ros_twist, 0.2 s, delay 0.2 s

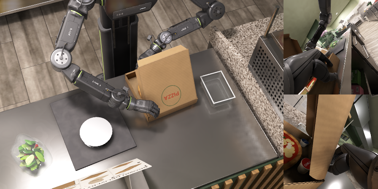R 574 -57 86, 25 46 -85, 40 75 52, 11, tips 11 28 104, 18 52 106, 4 52 105, -10 52 103, -23 54 92. L 283 -20 32, 24 -47 -85, -38 76 -53, 13, tips 13 -21 105, 12 -56 105, 6 -37 62, -9 -34 55, -18 -33 50. Base. Camera 1406 -475 1736, -48 20 -85, 36 93 2

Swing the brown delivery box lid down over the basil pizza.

right_twist: {linear: {x: -0.003, y: 0.001, z: 0.002}, angular: {x: 0.00, y: 0.00, z: 0.00}}
right_gripper: {position: 0.013}
right_thumb: {thumb_x: 0.008, thumb_y: -0.008, thumb_z: 0.000}
right_index: {index_x: 0.000, index_y: 0.000, index_z: 0.000}
right_middle: {middle_x: 0.000, middle_y: 0.000, middle_z: 0.000}
right_ring: {ring_x: 0.000, ring_y: 0.000, ring_z: 0.000}
right_little: {little_x: 0.000, little_y: 0.000, little_z: 0.000}
left_twist: {linear: {x: 0.000, y: 0.000, z: 0.000}, angular: {x: 0.00, y: 0.00, z: 0.00}}
left_gripper: {position: 0.016}
left_thumb: {thumb_x: 0.000, thumb_y: 0.000, thumb_z: 0.000}
left_index: {index_x: 0.004, index_y: -0.007, index_z: 0.002}
left_middle: {middle_x: 0.000, middle_y: 0.000, middle_z: 0.000}
left_ring: {ring_x: 0.000, ring_y: 0.000, ring_z: 0.000}
left_little: {little_x: 0.000, little_y: 0.000, little_z: 0.000}
cmd_vel: {linear: {x: 0.000, y: 0.000}, angular: {z: 0.00}}
